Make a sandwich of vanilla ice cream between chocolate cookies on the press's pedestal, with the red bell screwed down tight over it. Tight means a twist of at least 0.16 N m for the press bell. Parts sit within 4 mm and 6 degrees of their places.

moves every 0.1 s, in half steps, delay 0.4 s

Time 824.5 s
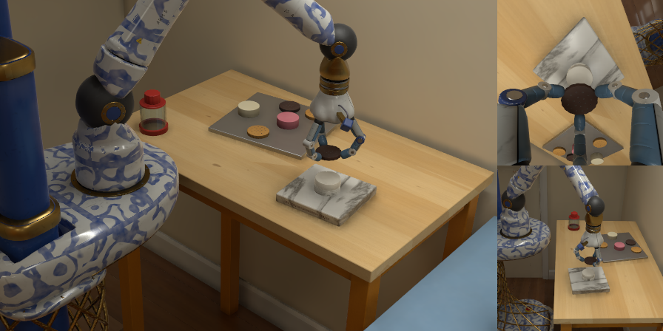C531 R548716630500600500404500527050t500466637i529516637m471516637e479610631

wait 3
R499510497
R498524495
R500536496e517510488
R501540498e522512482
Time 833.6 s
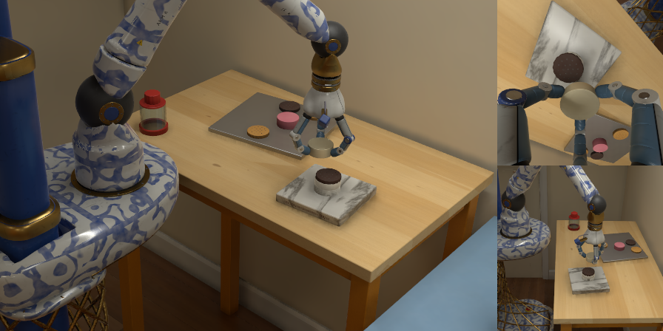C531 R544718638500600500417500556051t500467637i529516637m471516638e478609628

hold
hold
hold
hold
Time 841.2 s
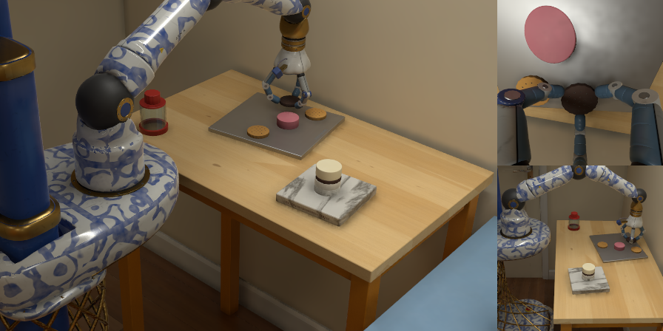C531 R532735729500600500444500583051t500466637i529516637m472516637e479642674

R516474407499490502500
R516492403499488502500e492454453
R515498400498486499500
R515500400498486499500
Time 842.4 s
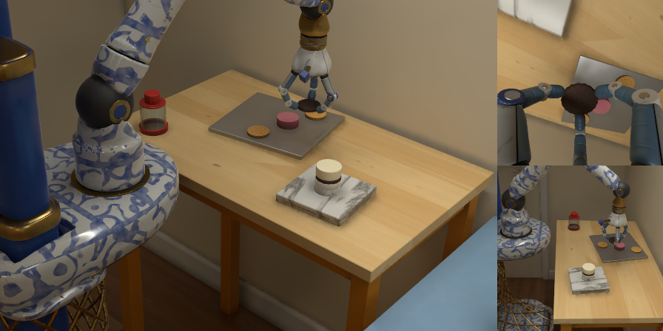C531 R540713678500600501427499569051t500466637i529516637m472516637e476613645

R516500407499488502500
R515500413500488500500
R512500423500490500500
R509500437500490500500
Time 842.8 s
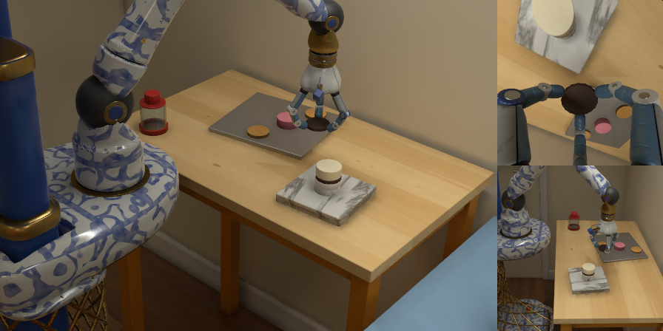C531 R544713655500600501420500560051t500466637i529516637m472516637e476610635

R507500454
R506500470498496499500
R503500486
hold
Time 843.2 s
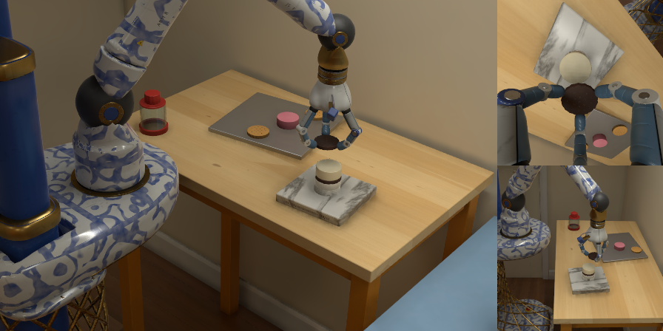C531 R547714636499600501415499553051t500466637i529516637m472516637e478609627

hold
hold
hold
hold
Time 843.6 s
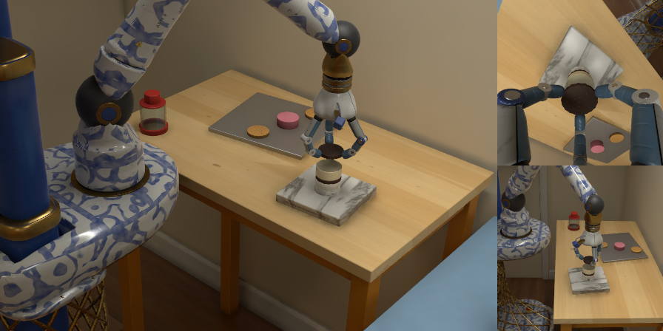C531 R548714629500600500413500549051t500466637i529516637m472516637e479609624

hold
R500510500
R498522499
R498528499
R498528499e511508510
R500522500
R500514500
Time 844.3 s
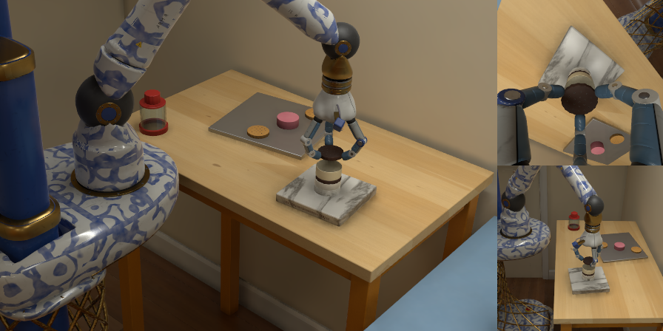C531 R548715629500600500413500549051t500466637i529516637m472516637e479609624

hold
hold
hold
Ri497498499m503499499
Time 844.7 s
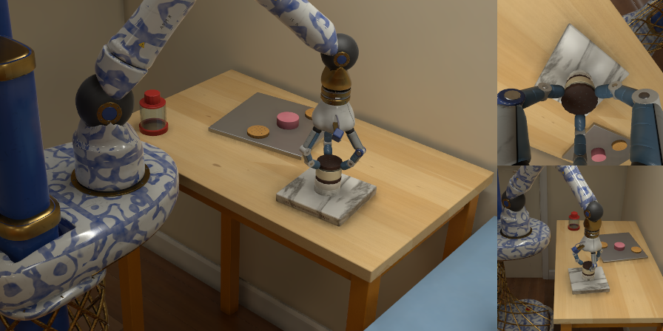C531 R548721628500600500413500549051t500466637i529516637m472516637e482611626

R500498500t500501500i499499500m501499500
R500494500t500500501i500500501m500500501
R500490500t500499502i501501502m499501502
R500478500t500499502i502501503m498501503
R499464502t500498503i502501503m498501503
R492448507m498501503
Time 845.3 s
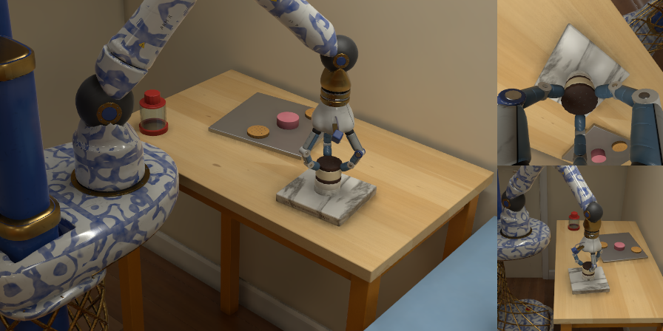C531 R548721628500600500413500549051t500466637i529516637m471516637e482611626

R481440515t500498502i502501502m498501502
R454456533500498500500t500498500i502502501m498501501
R428480553500494500500t500501498i499500497m501500497
R417494561499492502500t500505493i497499494m503499494
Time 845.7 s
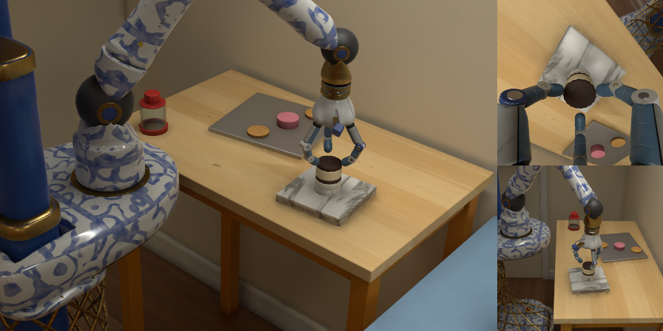C531 R548716628500600500413500549056t500464640i531518640m469518640e480609625

R416500560499490502500t500505493i497498494
R416502560501490503500t500502495i497498494m503498494
R416500563501490503500
R416500563499488502500
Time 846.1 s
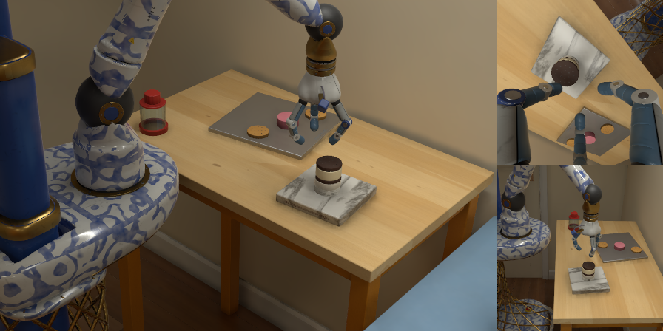C531 R541707634501600500412501548060t500462641i533519641m467519641e468603625

R417500561500488500500t500501499
R416500560502488501500t500501502i497498499m503498499
R416500560501488503500t500499502i500500501m501500500
R417500561501488503500t500501500i499500500m501500500
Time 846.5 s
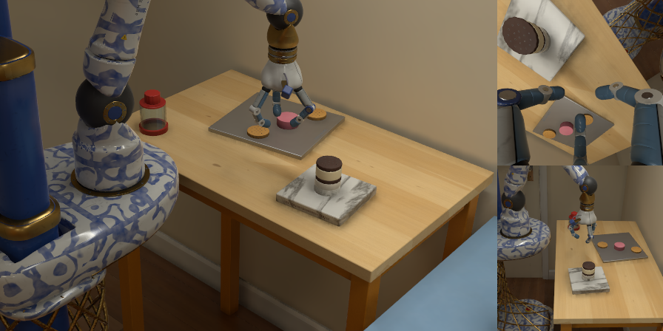C531 R520707650500600500409500541050t500467634i528516633m472516634e457599625

R418500564501488503500i501501500m499501500
R416500563501488503500t500501498
R417502561502488501500
R419502562502488501500t500500499
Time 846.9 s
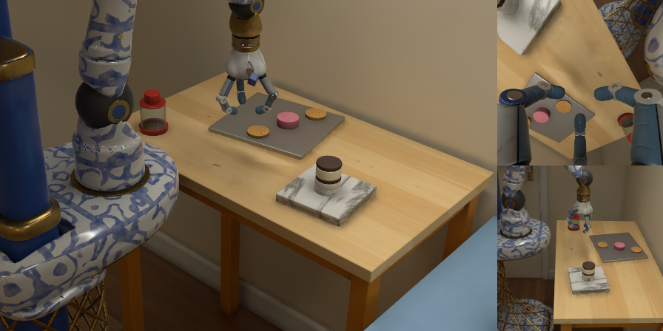C531 R501707664501600500405501532047t500467635i526515632m473515632e448597624

R416500563501488503500
R416500563501488503500
R419500562502488501500
R420500560502490501500
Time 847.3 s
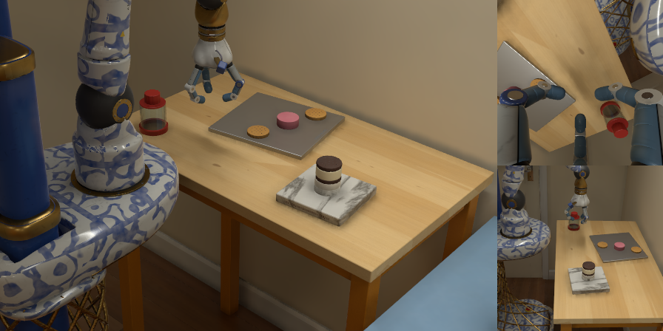C531 R482707678501600500403501523048t500468634i527516632m473516633e443597624

R424502558501490503500
R436510551501490503500
R451516538502492501500
R470520523502494501500
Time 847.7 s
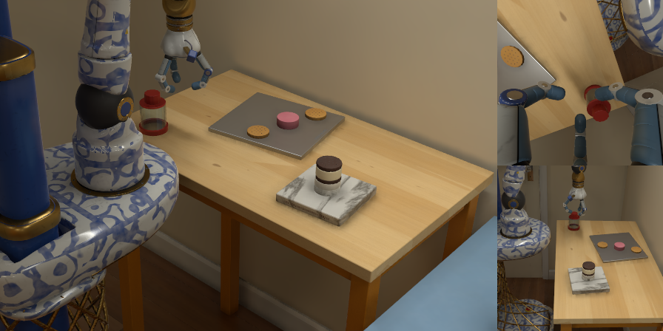C531 R464708691501600500401501514048t500468633i527516632m473516633e442597629

R486522511
R496514504
hold
R500500500500500500500
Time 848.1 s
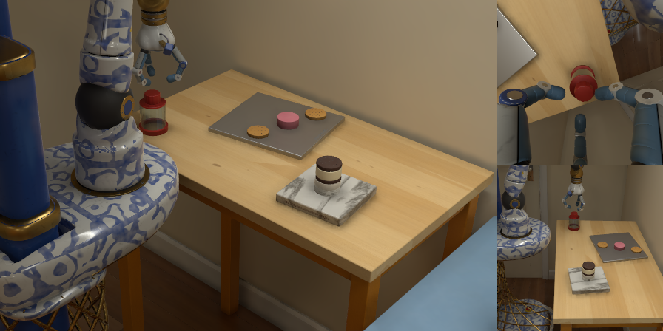C531 R449710702500600500400500507048t500468633i527516632m473516633e443599637

hold
hold
hold
hold
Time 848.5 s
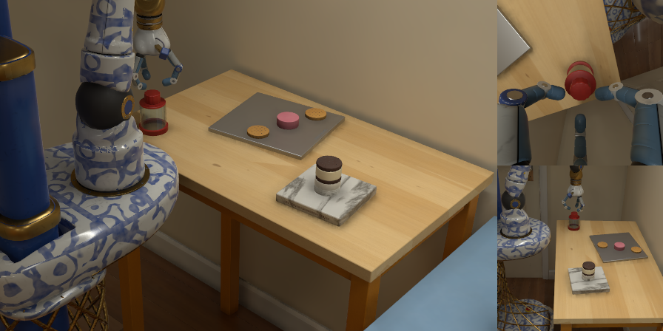C531 R447713704500600500400500506048t500468633i527516632m473516633e443600640

R501512498
R499524497
R501532498
R500536500
R500532500
R500522500
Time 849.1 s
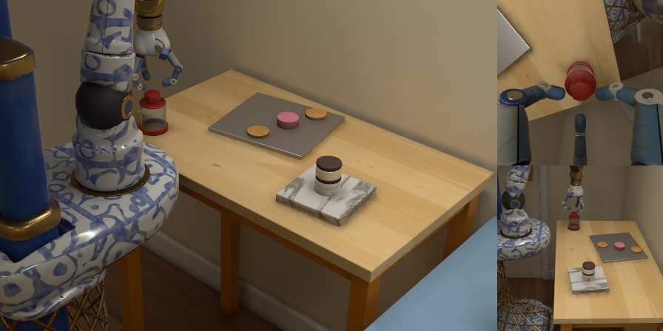C531 R447713704500600500400500506048t500468633i527516632m473516633e444600640

R501510498
hold
hold
Rt500502499i498499500m502498500
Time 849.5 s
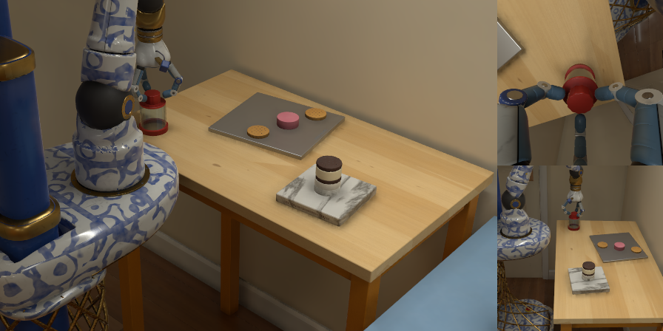C531 R447721704500600500400500506048t500468633i527516632m473516633e445602645

Rt500505499i496497500m504497500
Rt500504500
Ri496498500m504498500
Rt500504500i496498500m504498500
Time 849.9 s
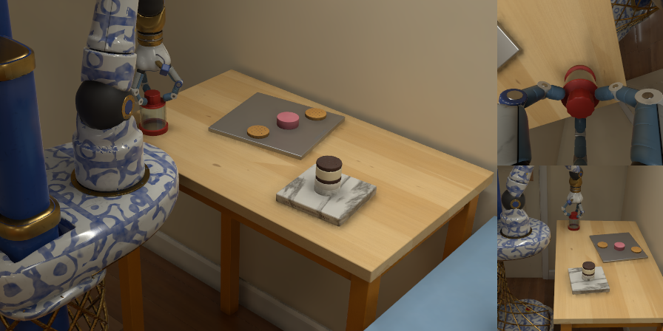C531 R447723704500600500400500506048t500468633i527516632m473516633e446603646

Rt500506500i496498500m504498500
Rt500505500i498499500m501500500
Rt500499500i499500500m501499500
Rt500501498i495497497m505497497
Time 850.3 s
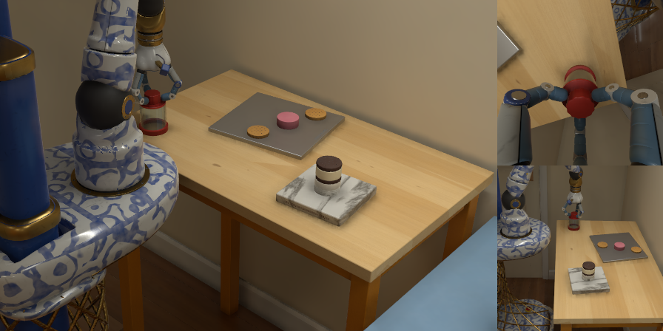C531 R447723704500600500400500506039t500472633i524513632m476514632e446603646

Rt500504497i491495495m509495495
Rt500507496i489494494m511494494
Ri490495495
Ri491495495
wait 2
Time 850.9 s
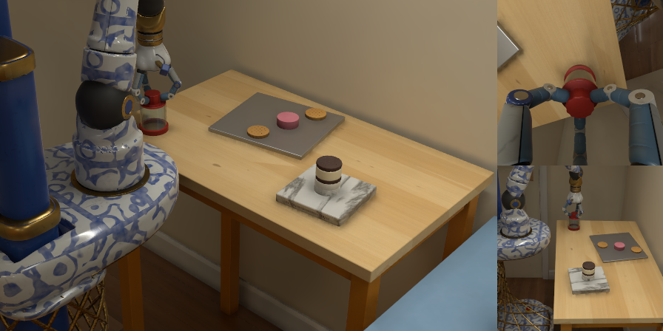C531 R447723704500600500400500506033t500475632i521512632m479512632e446603646

R500484500
R500468500
R504448497
R510434494
R532432476
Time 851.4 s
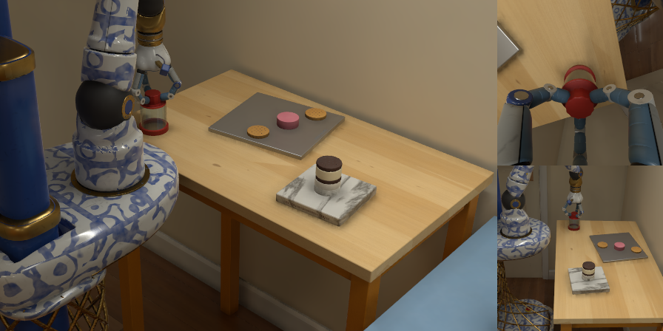C531 R447723704500600500400500506032t500476632i521512632m479512632e446603646

R557442459
R575462446
R582482441
R584490437
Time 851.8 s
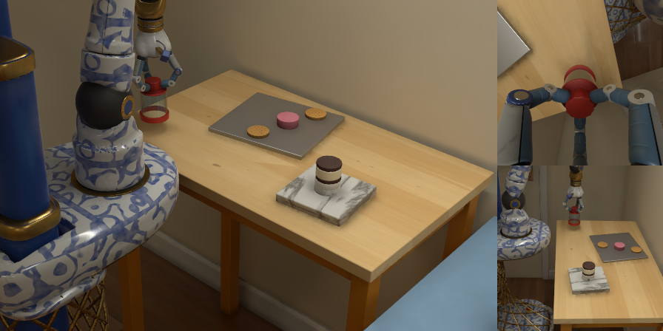C531 R448712703500600501400500506032t500476632i521512632m479512632e443600638

R586490436
R585490438
R584490440
R585488438
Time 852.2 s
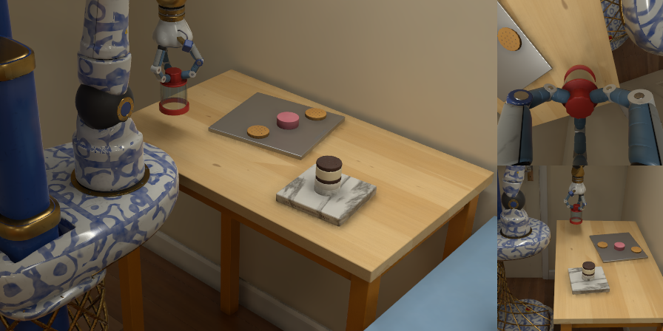C531 R461703694500600501400500506032t500476632i521512632m479512632e441597627

R586488436
R585490438
R585492438
R585490438
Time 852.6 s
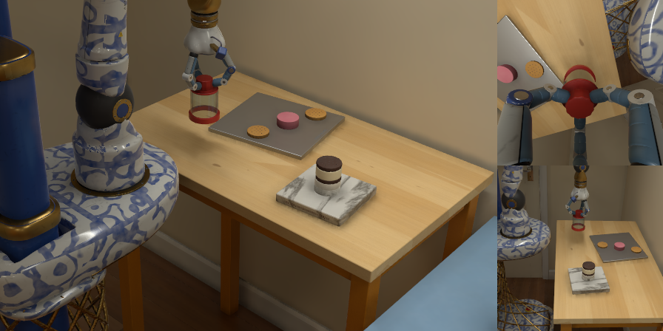C531 R482701678500600501400500506032t500476632i521512632m479512632e441596622

R585490438
R585490438500500500500
R588492437
R588494437
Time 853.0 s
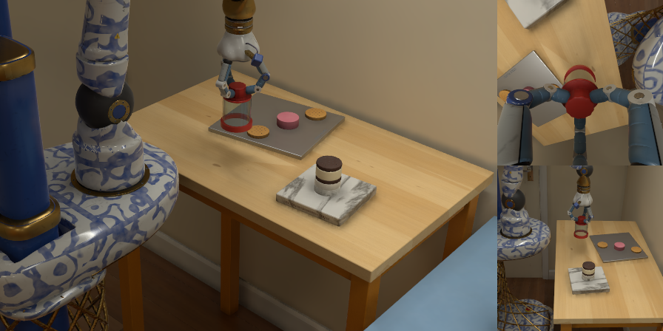C531 R499699666500600501400500506032t500476632i521512632m479512632e444596621

R584496440
R583498439
R579500441
R567500451
